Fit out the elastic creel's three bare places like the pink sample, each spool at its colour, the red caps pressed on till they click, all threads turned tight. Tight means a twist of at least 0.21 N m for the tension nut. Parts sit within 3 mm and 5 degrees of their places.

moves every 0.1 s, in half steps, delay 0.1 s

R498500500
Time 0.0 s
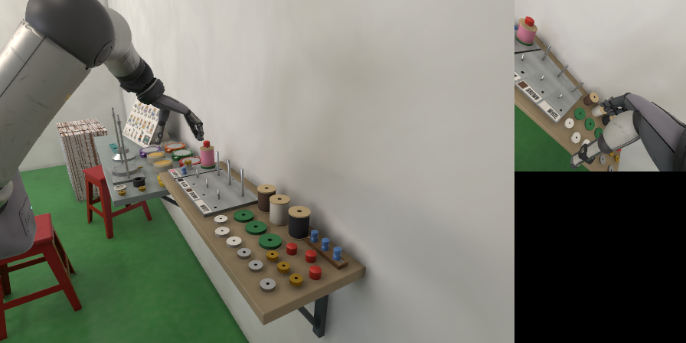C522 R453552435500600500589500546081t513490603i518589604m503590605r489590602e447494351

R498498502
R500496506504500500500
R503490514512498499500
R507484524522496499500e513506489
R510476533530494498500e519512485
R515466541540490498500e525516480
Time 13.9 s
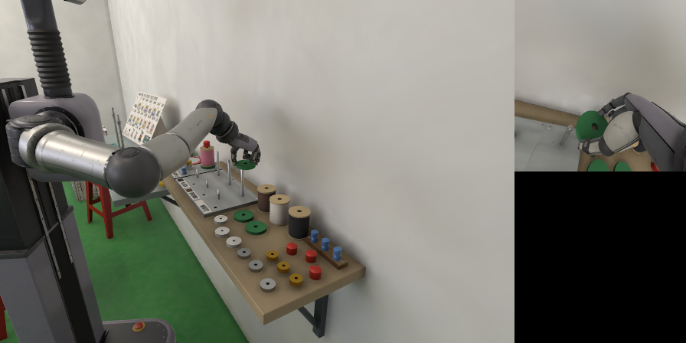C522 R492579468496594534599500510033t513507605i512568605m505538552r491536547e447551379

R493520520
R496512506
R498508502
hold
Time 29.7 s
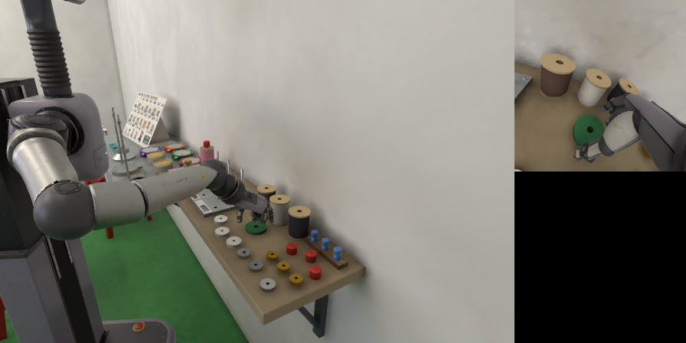C522 R500607429500594534600500500049t513497605i512581605m505537562r491534555e428558356

hold
hold
R498514502t500505500i500495500
R498528502
R498530502i500495500
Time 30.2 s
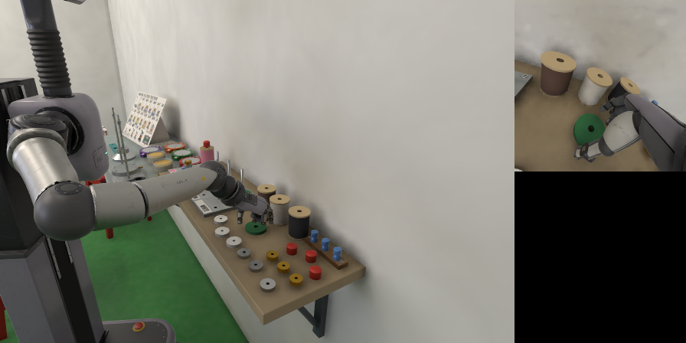C522 R500608429500594534600500500045t513500605i512579605m505537562r491534555e428558356

R500520502t500504500i500495500
Rt500504500i500495500
Rt500504500i500495500
Ri500495500
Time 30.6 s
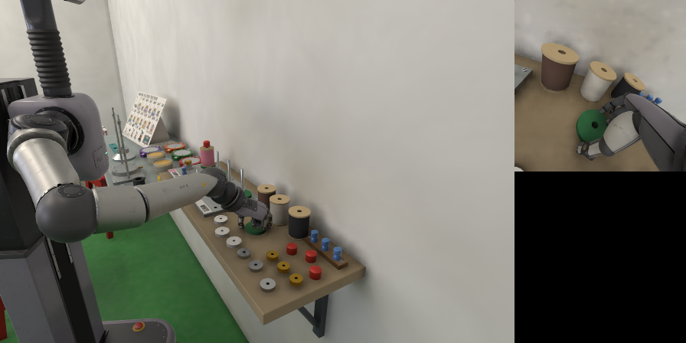C522 R500611429500594534600500500039t513503605i512573605m505537562r491534555e428559357

Rt500504500i500495500
Ri500495500
Rt499504500i500495500
R498494502i500497500
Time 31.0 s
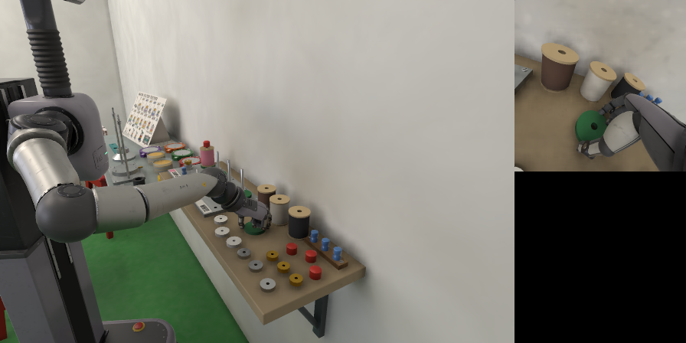C522 R500611429500594534600500500036t513505604i512569605m505537562r491534555e428559357

R498486502t500510500i501490499m500500498r500500498
R498470500t501516499i502484498m500500497
R500458500t501518499i502483498r500500497
R498462502t501519498i501482497m500500497
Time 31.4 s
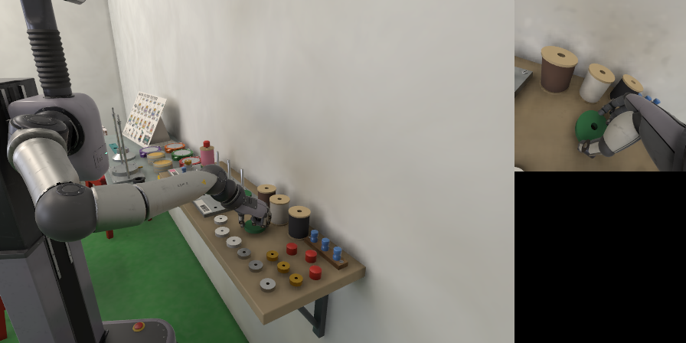C522 R500609429500594534600500500034t513506605i513568605m505537560r491534554e428559357

Rt501519498i501482497m500500497r500500498
R498490502r500500498
Rm500500497r500500498
hold
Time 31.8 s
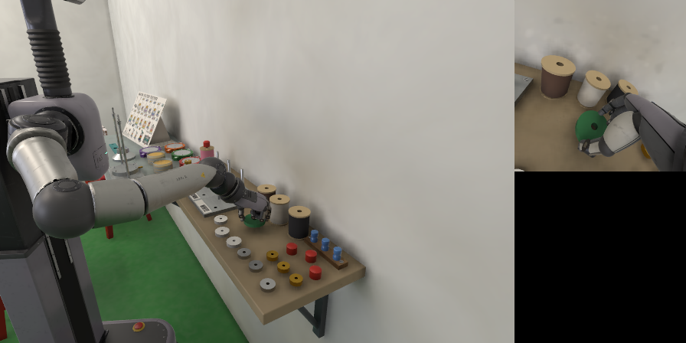C522 R500605429500594534600500500033t513507605i512568605m505537557r491534551e428557356

Rm500500498r500500498
R498482504m500500498r500501498
R497454510500498500500
R492422531500492500500e510480503
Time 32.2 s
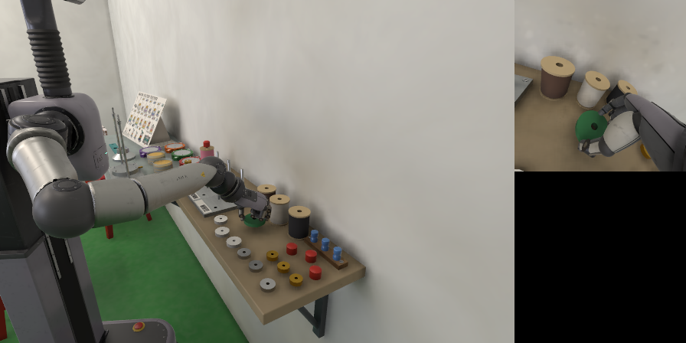C522 R500604430500594534600500500033t513507605i512568605m505537555r491534549e428557356

R482400559500486500500m500501498r500501498e525474516
R470396594500480500500e542474533
R462408623498478500500e555480549
R455430641498474500500
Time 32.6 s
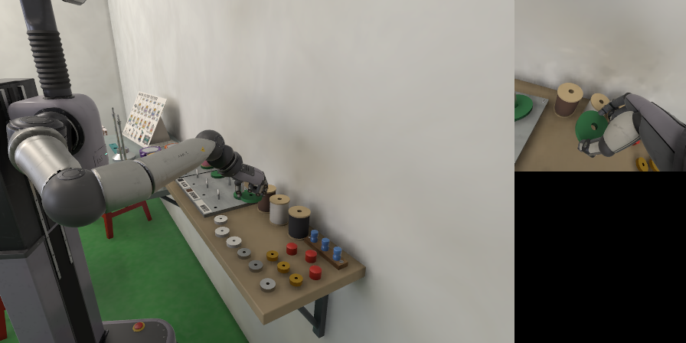C522 R496587442497594534600500509033t513507605i512568605m505538552r491536547e434552360

R451448653500474500500
R450462657500472500500e570488592
R448470660500472500500e566488600
R446474662500474500500e561494610
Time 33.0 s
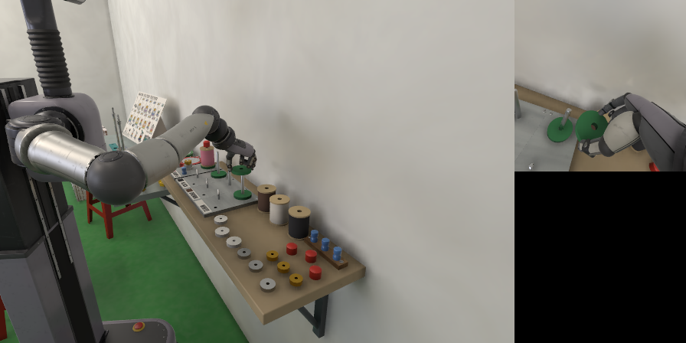C522 R488580466492594533597500524033t513507605i512568605m505538552r491536547e445550375

R446476660500476500500e556486623
R451488645502480500500e543492616
R461512617500484500500e530502594
R473526580e516514561
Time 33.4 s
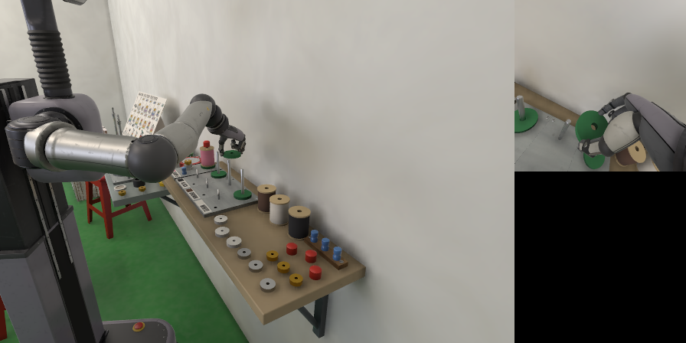C522 R480578490488594532593500535033t513507605i512568605m505538552r491536547e452549393

R485530543
R493522516502498500500
R496516504
R498508500
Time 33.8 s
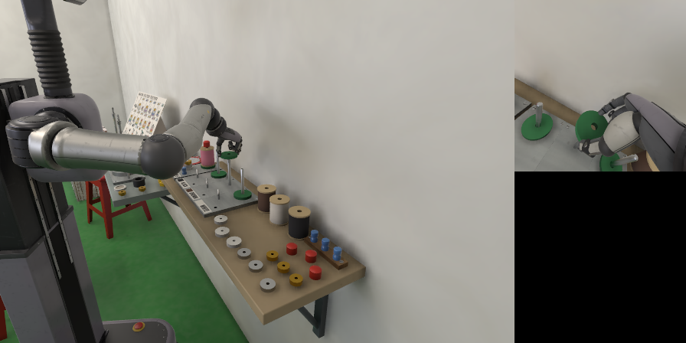C522 R478582495487594532593500538033t513507605i512568605m505538552r491536547e453551397

hold
hold
hold
R498500502498500498500
R498504502
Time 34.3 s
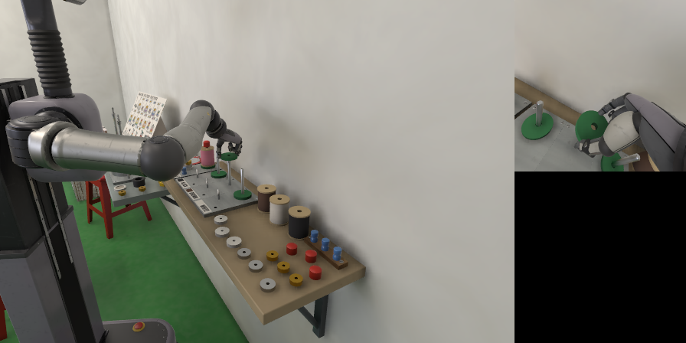C522 R478583495487594532593500538033t513507605i512568605m505538552r491536547e453551397

R498508502
R498514502498500500500
R496532500
R498552500
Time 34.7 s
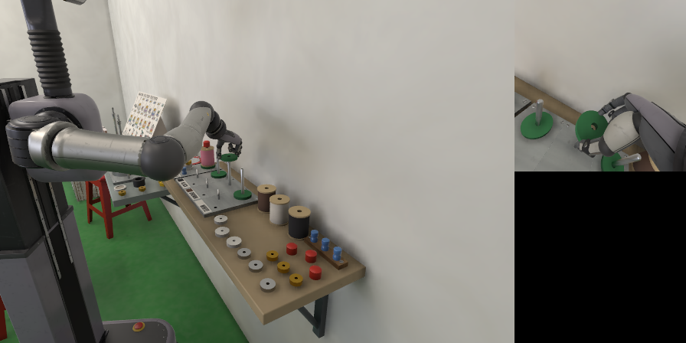C522 R478585495488594531593500538033t513507605i512568605m505538552r491536547e453552397

R498584500e494546496
R500604500
R498608500
R498590502
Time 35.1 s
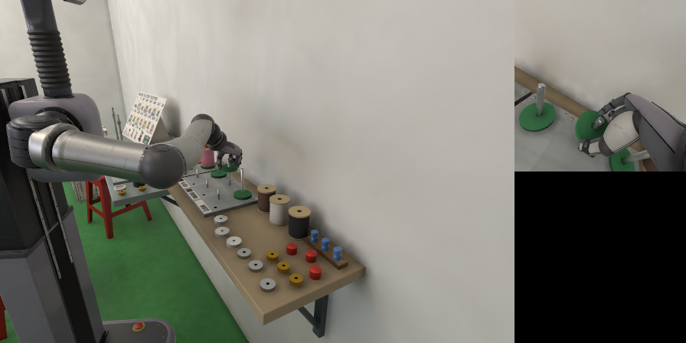C522 R478596495487594530593500538033t513507605i512568605m505538552r491536547e453557397

R496560502
R498534502
hold
hold
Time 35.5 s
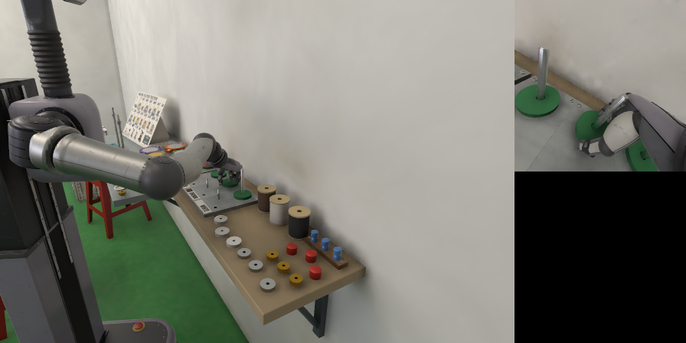C522 R478608495487594531593500538033t513507605i512567605m505538552r491536547e451563397

hold
R498500500t500509499i501491499
Rt499500500i500499500
R498498500t500499500i500502500
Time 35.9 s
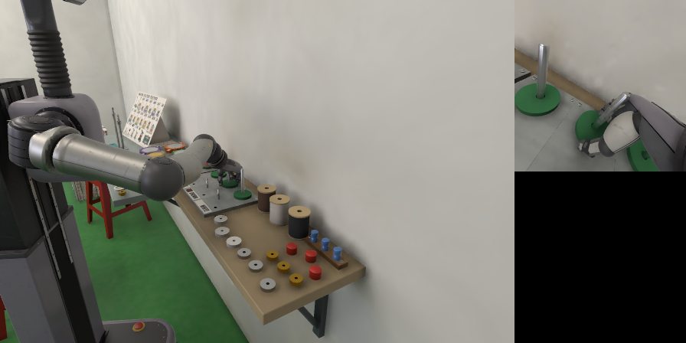C522 R478608495487594531593500538035t513506604i512568605m505538552r491536547e451563397

Rt500498500i500503500
Rt500497500i500504500
R498492502t500494500i500509500m500499502r500499502
R498476500t500495500m500499505r500499504
R498452496498498498500t500499500i500505500m500500506r500498505e504480496
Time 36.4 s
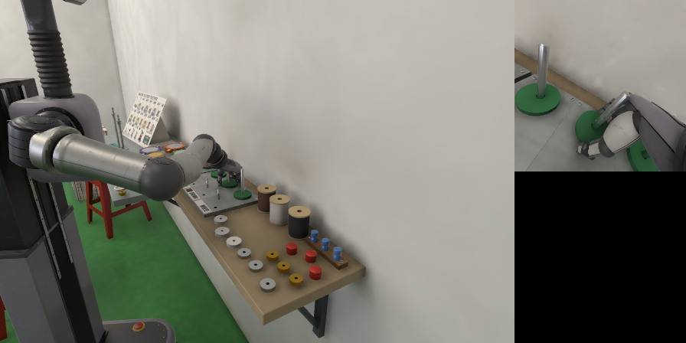C522 R478608495487594531593500538043t513501604i512575605m505537553r491535548e452562397

R499420478494494496500m500500505r500499505e503462478
R495396452490492495500m500500505r500499505
R493392414485488491500m500499504
R491406380481484489500r500500502e472436398
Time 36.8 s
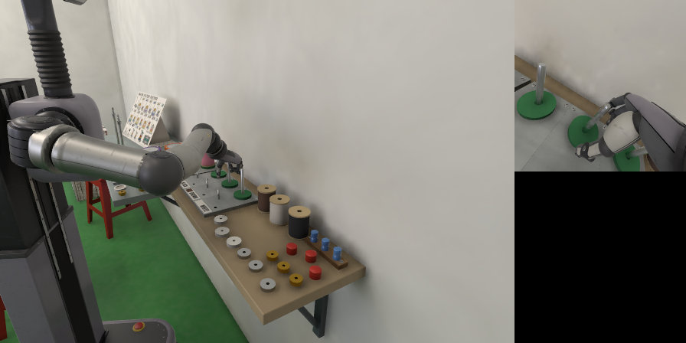C522 R478595491489596527592500540044t513501604i512578605m505537560r491533554e452554392

R489432354479480487500e455448383
R486454343477480487500e438462374
R486484337475480488500e422478371
R486510339475480490500e410492377
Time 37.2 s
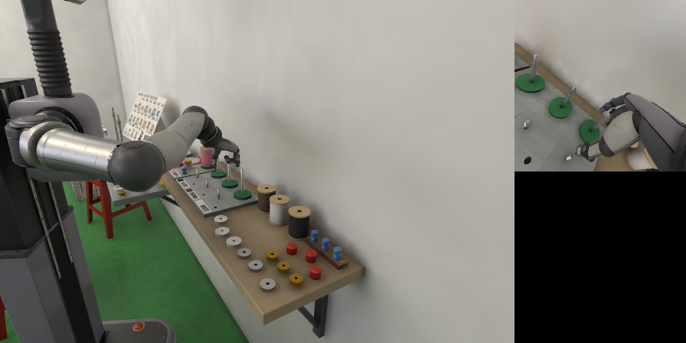C522 R477584467494599515587498549044t513501604i512578605m505536562r491534555e443547372

R487552357477482489500e409514395
R489584382481484491500
R493598422486488493500
R495590458490490495500
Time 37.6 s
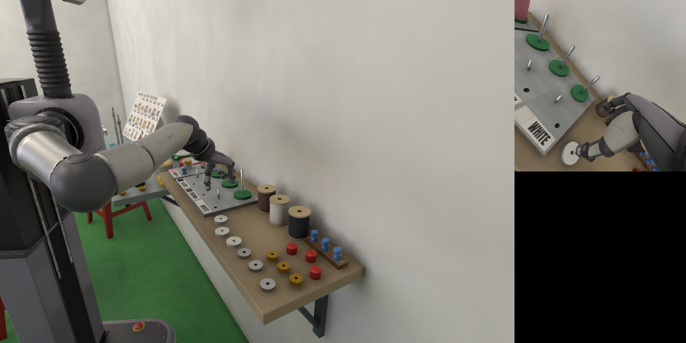C522 R475590446498600505582499557044t513501604i512578605m505536562r491534555e433549359

R497564484
R498536496
R500514498498500500500
R500504500
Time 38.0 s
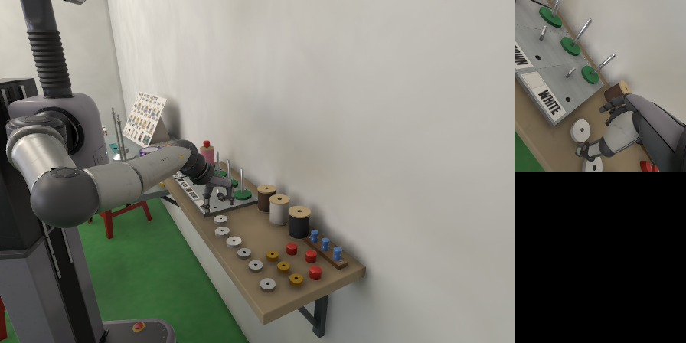C522 R475603440501600500579499561044t513501604i512578605m505536562r491534555e429552356

hold
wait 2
Ri501500500m500500501
Rt500497500i502503500m499501510
Rt500493500i505507500m499508527
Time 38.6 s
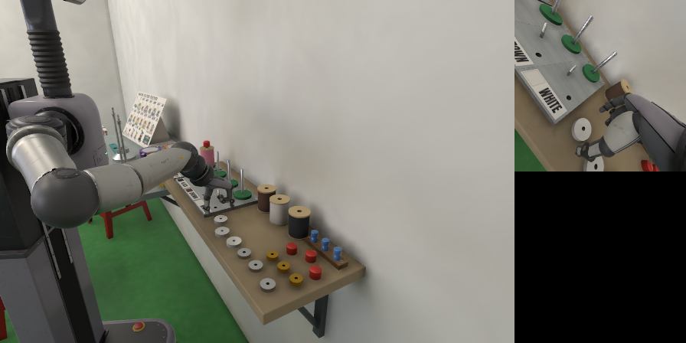C522 R475603440500600500580500561044t513501604i513578605m505536564r491534555e429552356

Rt500490499i505508500m499532540
Rt500491499i506508499m501551533
Rm501540518
Rm501525502
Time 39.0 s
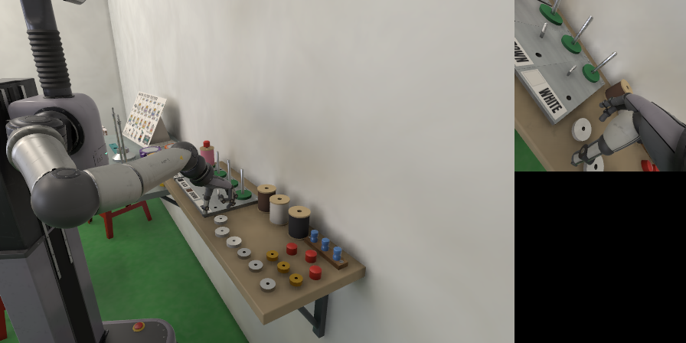C522 R475603440500600500580500561081t512490603i519588605m505578606r491534555e429552356

Rm500511499
hold
hold
hold
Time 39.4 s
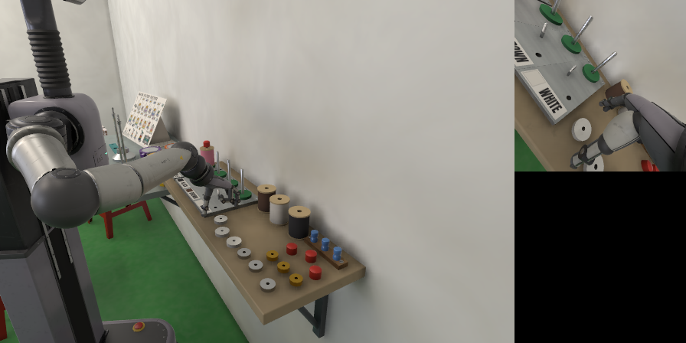C522 R475603440500600500580500561081t513489603i520588605m505589605r491534555e429552356

hold
R498502502t500513501i500492501m500491500
R498504502t500516501i500488501m500487500
R498508502t500515501i500489500m500488500
R498508502t500510500m500488500
R500508502i500494499m500495500
